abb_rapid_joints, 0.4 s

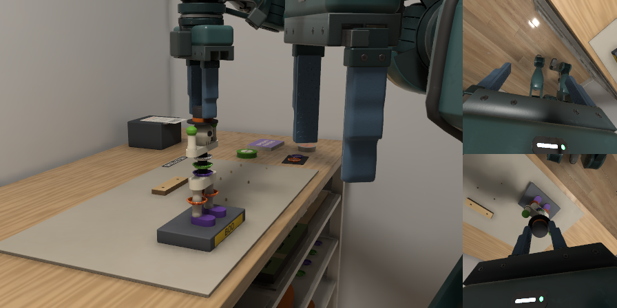R joints 105 52 -89 112 -77 98 40, 412 -210 1055, 0 1 -100, -36 93 0, 36. L joints 105 51 -80 122 -70 103 -105, 348 182 1084, 0 0 -100, 0 -100 0, 110. Torso joints 387. Base. Camera 471 535 1165, -13 -96 -24, -99 14 0
T_ROB_R: MoveAbsJ [105.2,51.9,-89.5,111.7,-76.5,97.7,39.6], vmax, fine, tool0;
T_ROB_R: g_MoveTo 35.5;
T_ROB_L: MoveAbsJ [104.7,51.0,-79.9,122.5,-70.2,102.8,-105.4], vmax, fine, tool0;
T_ROB_L: g_MoveTo 110.0;
Set_torso [387.5];
Set_base [0.0,0.0,0.0];

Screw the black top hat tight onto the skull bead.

T_ROB_R: MoveAbsJ [103.2,51.7,-87.1,111.7,-77.5,99.1,-11.1], vmax, fine, tool0;
